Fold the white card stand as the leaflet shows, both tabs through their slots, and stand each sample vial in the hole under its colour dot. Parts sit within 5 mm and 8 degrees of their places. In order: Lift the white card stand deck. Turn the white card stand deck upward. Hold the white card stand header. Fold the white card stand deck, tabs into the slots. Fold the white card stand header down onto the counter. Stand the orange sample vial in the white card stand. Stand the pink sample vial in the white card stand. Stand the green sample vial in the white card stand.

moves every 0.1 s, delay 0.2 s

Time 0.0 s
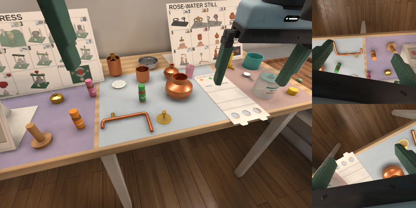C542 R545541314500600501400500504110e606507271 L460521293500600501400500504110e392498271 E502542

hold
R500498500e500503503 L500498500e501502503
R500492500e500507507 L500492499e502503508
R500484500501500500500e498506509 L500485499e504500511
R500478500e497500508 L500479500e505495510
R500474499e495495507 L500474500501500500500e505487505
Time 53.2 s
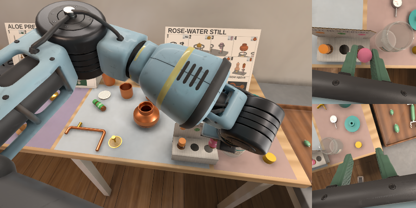C546 R607559296510591541597500477043e635524205 L545599315515587548595500470024e467531316 E518546

L500514499
L500514499
L500516500
L500518500
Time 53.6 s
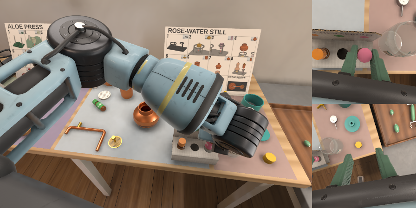C546 R607558296510591541597500477043e635524205 L545606315515587548595500470024e468536316 E518546

L500518500
L500515500
L500512499
L500508499
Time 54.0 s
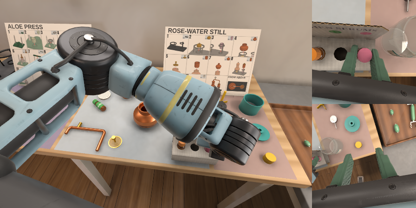C546 R607559296510591541597500477043e635524205 L545613316515587548595500470024e469540316 E518546

L500504500
hold
hold
L500500500500500500510
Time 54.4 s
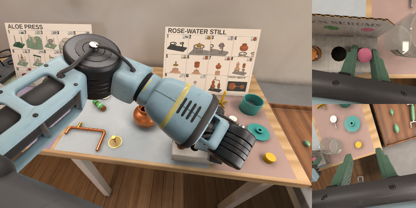C546 R607559296510591541597500477043e635524205 L545616315515587548595500470024e469542315 E518546

hold
hold
hold
L499496500e500494500
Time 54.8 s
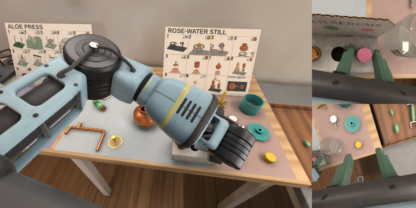C546 R607559296510591541597500477043e635524205 L545616315515587548595500470034e469542316 E518546

L499478501e496484501
L498459502499499500500e493475501
L492452504496495499500e484471503
L483455508493491498500
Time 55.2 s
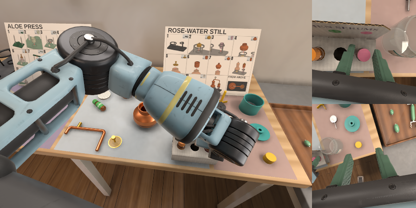C546 R607558296510591541597500477043e635524205 L544607316515587547596500471034e468535316 E518546

L471466515492490498500
L461479521491490498500
L456490524491489497500
L454496525491489497500
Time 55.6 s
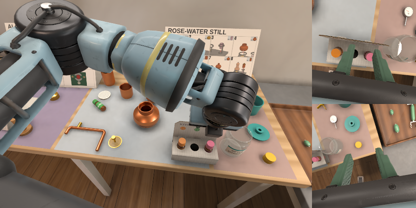C546 R607559296510591541597500477043e635524205 L532592322512591539599494484034e453528320 E518546

L453501525491489498500e449505504
L453501525491489498500e452503500
L454501524491489498500e453503497
L454500524491490498503
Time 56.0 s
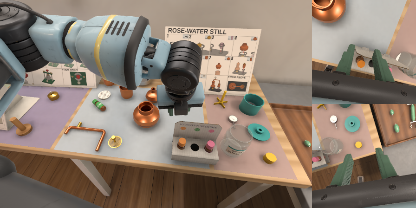C546 R607558296510591541597500477043e635524205 L512591333510595528599489502034e430530321 E518546

L453502524491490498500
L454501525492489498500
L454501525492489498500
L454500525491489498500e469503489
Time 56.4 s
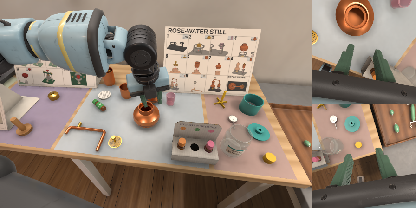C546 R607558296510591541597500477043e635524205 L493591343510598517597486520037e411533319 E518546

L454500524491489498500
L454500524492490498503
L454501524491490498500
L454500525491489498500
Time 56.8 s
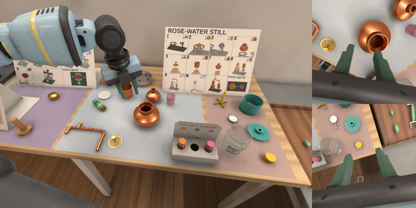C546 R607559296510591541597500477043e635524205 L473591355512599505592487536040e398536314 E518546

L455500525491489498500
L455501524492489498503e491502495
L455502524492489498500e495501497
L455504524491490498500e502503502
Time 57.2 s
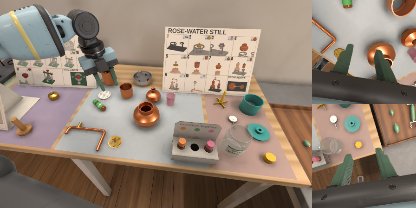C546 R607559296510591541597500477043e635524205 L453591365516599494584490553043e393538311 E518546

L459514522491490498500
L465525519492489498500
L475534513492490498500
L486539507493491498500
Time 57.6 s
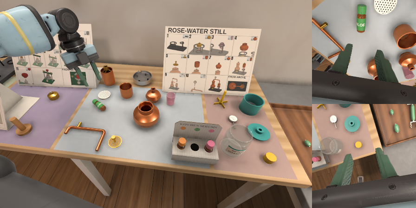C546 R607558296510591541597500477043e635524205 L435596375521596484575495566043e395541312 E518546

L495535502495493499500
L499526500496494500500
L500514500
hold
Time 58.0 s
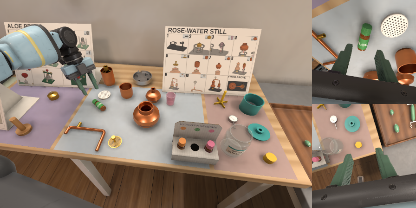C546 R607558296510591541597500477043e635524205 L431611377526594478567500575043e400549315 E518546

hold
hold
hold
L500512500500500500495
L501524500500500500493e507509502
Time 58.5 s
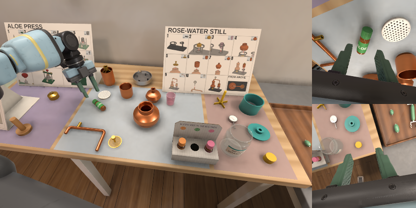C546 R607558296510591541597500477043e635524205 L431612377525594478566500575043e400550315 E518546

L501527500e508510502
L500522500e506509502
L500520499
L500516500
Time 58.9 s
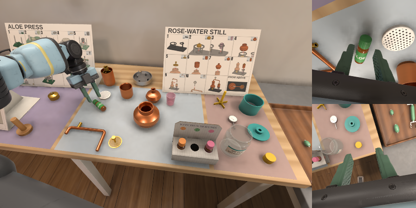C546 R607559296510591541597500477043e635524205 L432623377525594477566500575036e403554316 E518546

L500510500
hold
L500500500
L500500500500500500464
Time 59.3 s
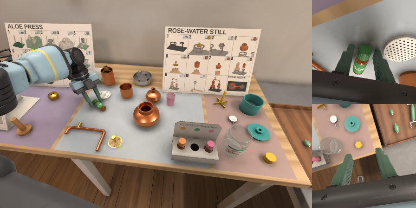C546 R607558296510591541597500477043e635524205 L432627377525594478566500575036e404557316 E518546

hold
hold
hold
hold
hold
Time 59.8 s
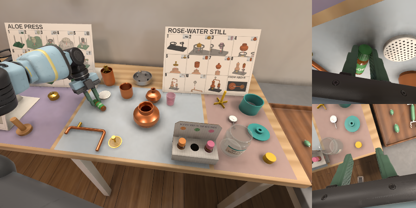C546 R607558296510591541597500477043e635524205 L432627377525594478566500575021e405557316 E518546

L500478501
L500455501502501500500
L500444502507504501500
L499446502511507502500e476468490
L499445504513509502500
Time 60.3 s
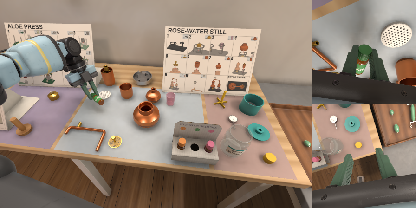C546 R607558296510591541597500477043e635524205 L431612378524595482568497573021e398549314 E518546

L500446504513509502500
L502447502513509503500
L505447500514509503500
L514452493514509503500
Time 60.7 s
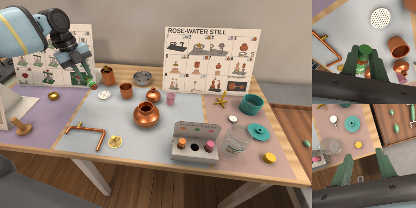C546 R607559296510591541597500477043e635524205 L432588379519598498577486562021e390538309 E518546

Re500500500 L525460486514509502500e488484489
L535474479514509502500e490487490
L542486474513509503500
L544495472513509503500
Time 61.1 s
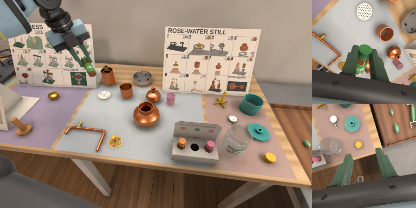C546 R607558296510591541597500477043e635524205 L441571373516597518585477547021e384531305 E518546

L545497473514509502500
L545499472514509502500
L546499471513509502500e511493507
L546498471513509502500e514491509
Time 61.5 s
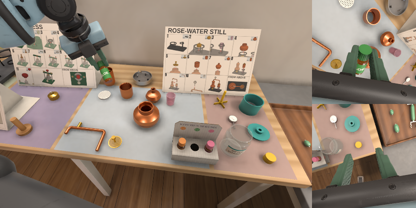C546 R607558296510591541597500477043e635524205 L461569360516592536592473530021e385530305 E518546

L546498472514509502500e520491512
L546499472514509503500
L546498471514509503500
L546497471514510502500
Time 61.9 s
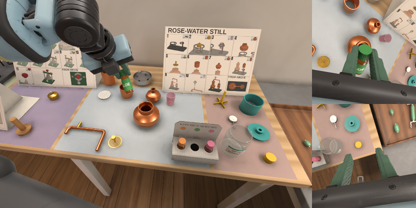C546 R607558296510591541597500477043e635524205 L480568347518583552595472511021e394526310 E518546

L545498471513510502500
L546498471513509502500e549486514
L546498471514509502500e557486511
L546497470514509503500
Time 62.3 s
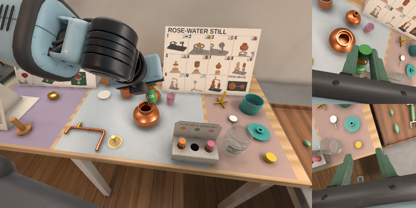C546 R607558296510591541597500477043e635524205 L500568335524572565597475492021e413521317 E518546

L546498470514509503500
L546503471514509502500
L543510472514509502500
L536523477514509503500
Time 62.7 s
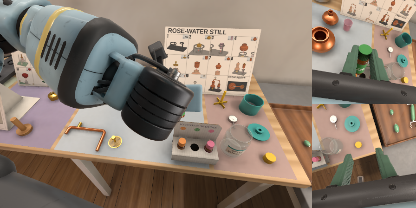C546 R607559296510591541597500477043e635524205 L520568322530558576595483475021e439519319 E518546

L527534482514509503500e550516494
L516541489513509502500e538519496
L507540496512508502500
L502534499509506502500
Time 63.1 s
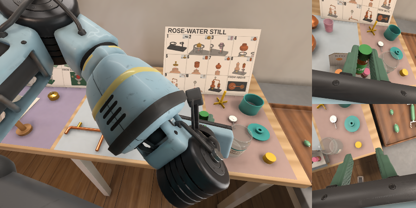C546 R607558295510591541597500477043e635524205 L532583313540541582591495458021e461524316 E518546

L501525499506504501500
L500514499503502501500
hold
hold
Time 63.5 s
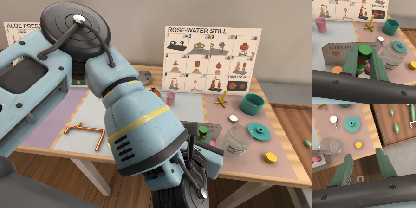C546 R607557295510591541597500477043e635524205 L533592313544534583589500454021e467531315 E518546

L500511507500500500500
L501521513
L501522510
L500518503
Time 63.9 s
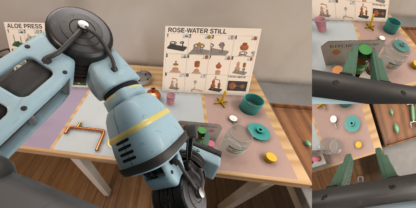C546 R607558295510591541597500477043e635524205 L533596316544534583589500454021e466533316 E518546

L500515499
L500513499
L500515500
L500518500
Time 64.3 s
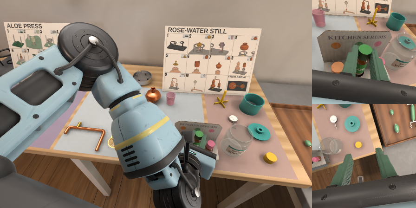C546 R607557295510591541597500477043e635524205 L533603317544534583589500454021e468538316 E518546

L500518500e506511497
L499516499
L500512499
L500509499500500500500
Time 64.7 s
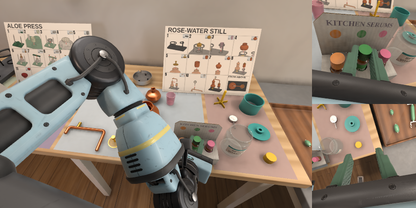C546 R607558296510591541597500477043e635524205 L533611317544534583589500454021e470544315 E518546

L500503501
hold
L500500500
hold
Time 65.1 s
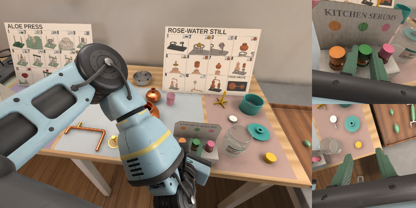C546 R607558296510591541597500477043e635524205 L533613317544534583589500454021e470546315 E518546

L500500500500500500510
L500500500500500500509
hold
hold
L500497499
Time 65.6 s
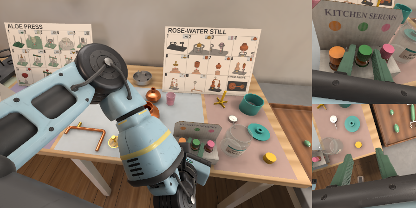C546 R607558296510591541597500477043e635524205 L533613317544534583589500454030e470546315 E518546

L497483497
L494468495499500501500
L489465496495500503500
L484471499490500505505
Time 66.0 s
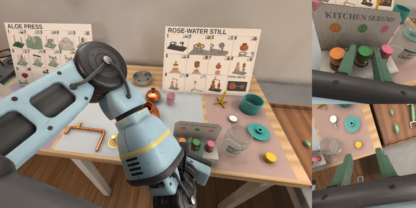C546 R607558296510591541597500477043e635524205 L532608316544534583589500454030e468541316 E518546

L480477502486500507500
L479481503485500508504
L478482503484500508500e460469502
L477482503484500508504
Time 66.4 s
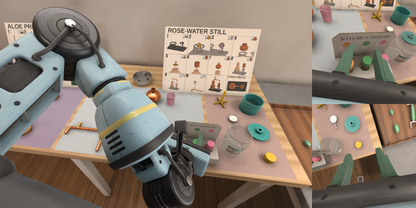C546 R607558296510591541597500477043e635524205 L525596316540551576589500454039e453527319 E518546

L477482504485500508500
L477484503484500508500
L478483503485500508500
L480484503487500507500
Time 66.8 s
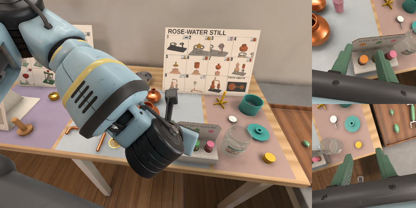C546 R607559296510591541597500477043e636524205 L514589318531574560589500454043e435517319 E518546

L488490501491500504500
hold
hold
hold
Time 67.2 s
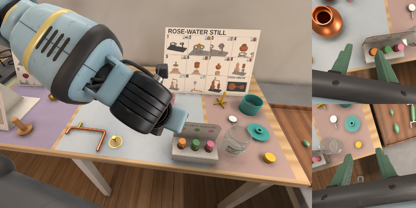C546 R608559296510591541597500477043e636524205 L509584318527583549588499453043e426513317 E518546

hold
hold
hold
hold
